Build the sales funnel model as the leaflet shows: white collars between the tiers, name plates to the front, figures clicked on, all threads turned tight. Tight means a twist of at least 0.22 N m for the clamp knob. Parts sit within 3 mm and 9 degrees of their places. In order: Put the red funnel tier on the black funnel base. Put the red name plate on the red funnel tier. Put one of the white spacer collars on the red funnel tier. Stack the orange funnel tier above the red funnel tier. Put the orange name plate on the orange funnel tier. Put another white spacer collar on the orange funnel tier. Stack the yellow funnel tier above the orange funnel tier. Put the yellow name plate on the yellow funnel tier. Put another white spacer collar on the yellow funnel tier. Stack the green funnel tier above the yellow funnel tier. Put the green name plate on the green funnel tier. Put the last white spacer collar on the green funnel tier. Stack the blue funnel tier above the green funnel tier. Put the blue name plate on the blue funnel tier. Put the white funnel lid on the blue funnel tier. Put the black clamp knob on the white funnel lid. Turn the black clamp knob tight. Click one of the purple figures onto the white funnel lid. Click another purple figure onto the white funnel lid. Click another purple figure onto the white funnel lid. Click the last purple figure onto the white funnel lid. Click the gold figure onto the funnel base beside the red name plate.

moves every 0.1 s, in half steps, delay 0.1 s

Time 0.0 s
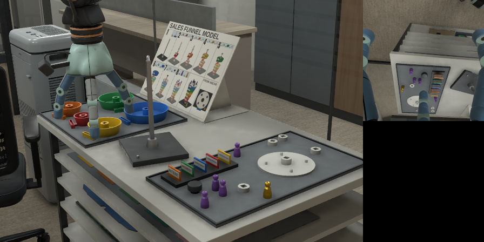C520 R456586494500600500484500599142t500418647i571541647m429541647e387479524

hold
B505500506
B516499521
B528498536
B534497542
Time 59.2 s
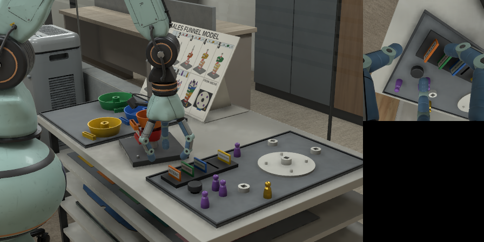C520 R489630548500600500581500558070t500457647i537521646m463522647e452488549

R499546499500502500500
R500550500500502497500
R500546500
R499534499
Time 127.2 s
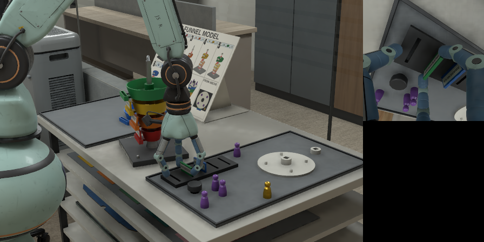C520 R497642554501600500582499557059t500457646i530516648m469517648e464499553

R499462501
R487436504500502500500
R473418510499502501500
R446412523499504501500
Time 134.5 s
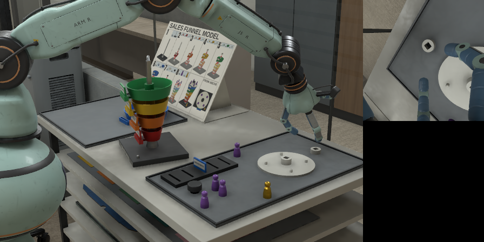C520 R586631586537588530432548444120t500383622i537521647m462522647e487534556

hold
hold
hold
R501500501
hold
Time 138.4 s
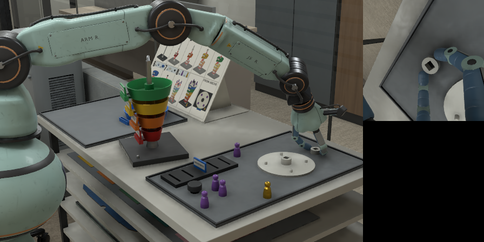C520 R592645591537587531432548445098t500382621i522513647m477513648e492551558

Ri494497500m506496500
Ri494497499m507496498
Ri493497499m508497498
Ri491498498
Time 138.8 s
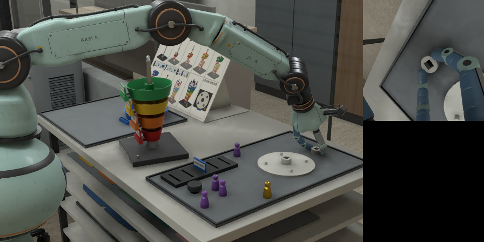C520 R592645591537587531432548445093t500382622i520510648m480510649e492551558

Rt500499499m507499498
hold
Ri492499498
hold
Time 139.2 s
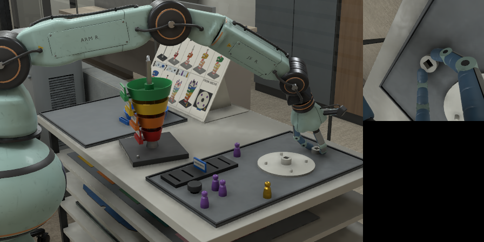C520 R592645591537587531432548445092t500381621i520510649m480509649e492551558

R500486500
R500460500
R484434502497494500500
R455416503494484503500
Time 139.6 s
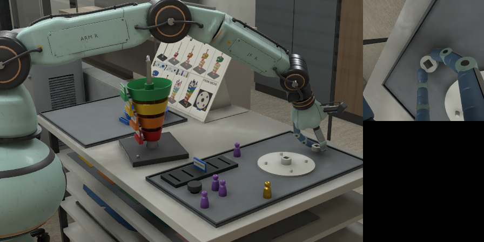C520 R592639591537587531433549444093t500381621i520510649m480509649e490544558

R425416505493472504500
R401424506490462504500
R387432506489456506500
R383434508490454507500
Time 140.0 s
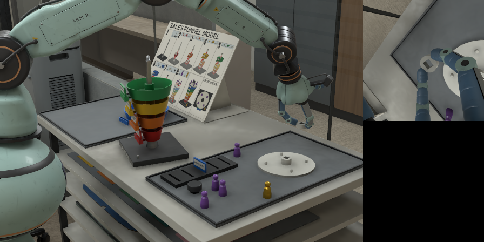C520 R574622592529590533446544428093t500381621i520510649m480509649e480520558

R383436508492454509500
R383436508493454507500
R385436508494452506500
R385436508497452506500
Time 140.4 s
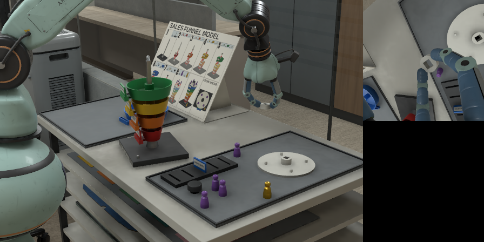C520 R549608593515592535472538412093t500381621i520510649m480509649e466501557

R384438506499454507500
R384436506500454506500
R385436508503454506500
R385436508504452507500
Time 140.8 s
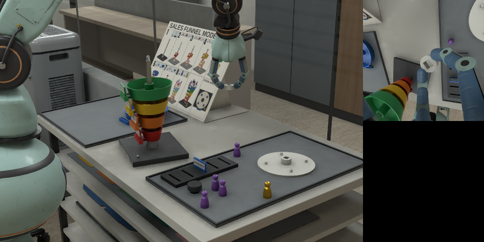C520 R524595595501593537503537407093t500381621i520510649m480509649e450488555

R384438506506452506500
R384438506507454504500
R388438508507456504500
R391440508509456506500
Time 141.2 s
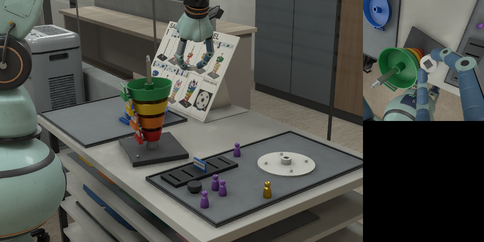C520 R499581596487591539532541415093t500381621i520510649m480509649e432479552

R408448505510462504500
R429460503509472503500
R455476503504482504500
hold
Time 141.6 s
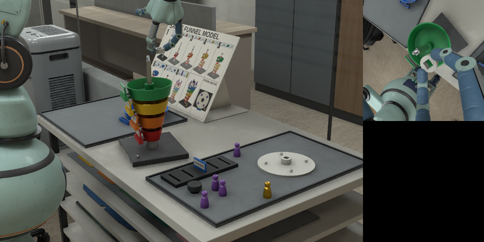C520 R481571597477589540551546428093t500381621i520510649m480509649e421476550

hold
hold
R500500500501500501500
hold
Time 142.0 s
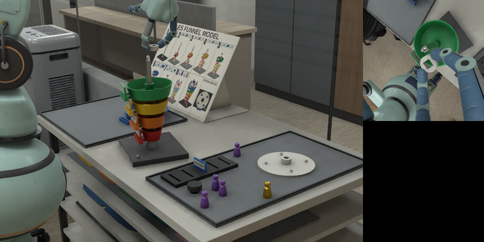C520 R480571597474588540552547429093t500381621i520510649m480509649e422476550

hold
R486504517501500499500
R473512533
R475522528
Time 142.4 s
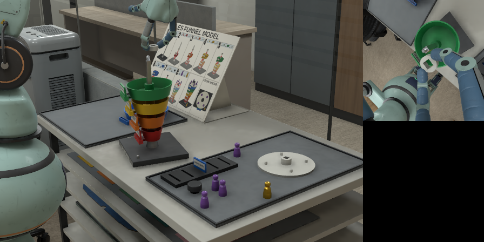C520 R478571600475588541552548429093t500381621i520510649m480509649e421475550

R487530516501498499500
R496532504
R500526500
R500520500
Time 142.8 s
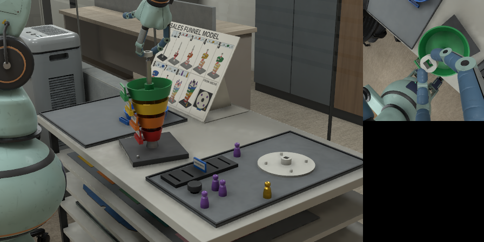C520 R475577603475588541553548430093t500381621i520510649m480509649e423476551

R500514500
R500512500
R500510500
R500508500
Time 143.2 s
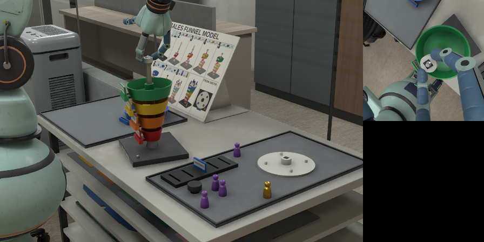C520 R475581603475588541553548430093t500381621i520510649m480509649e424477551

hold
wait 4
R499500499
hold
hold
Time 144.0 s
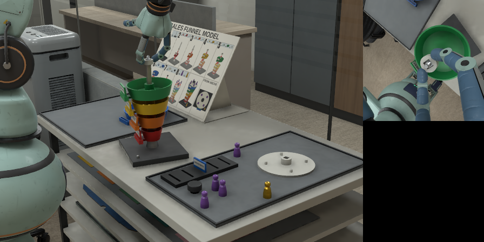C520 R475581603475588541553548430093t500381621i520510649m480509649e424477552

R499524499
R499550499
R500558500499502501500
R500552500
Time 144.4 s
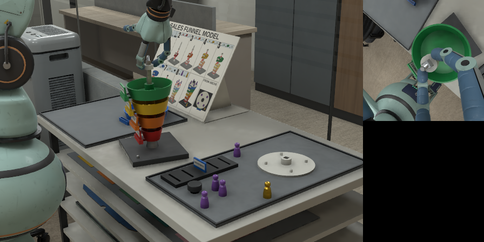C520 R475588603475588541553548430093t500381621i520510649m481509648e429478553

R499540499
R499526499
R500512500
hold
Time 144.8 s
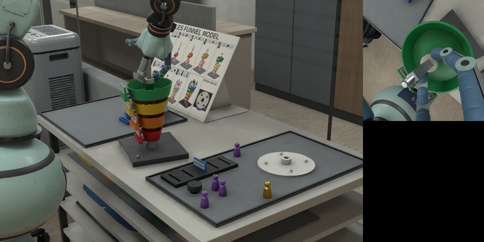C520 R475595603475588541552548429092t500381621i520509649m481509648e433480555

hold
hold
hold
Ri505503500m496503499
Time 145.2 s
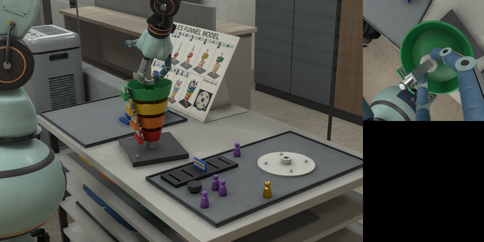C520 R476595603475588541552548429092t500381621i520509649m480509648e433480555

Ri504502499
Ri504503499m496503499
Ri505503500m494503500
R500500500i505504499m494504500
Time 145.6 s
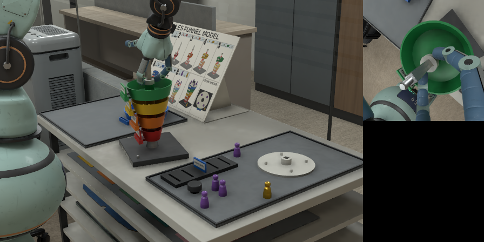C520 R475596603475588541552548429098t500381621i524511648m477512647e433480555

Ri504504499m495504500
Ri503504498
Ri502503499m498502499
hold
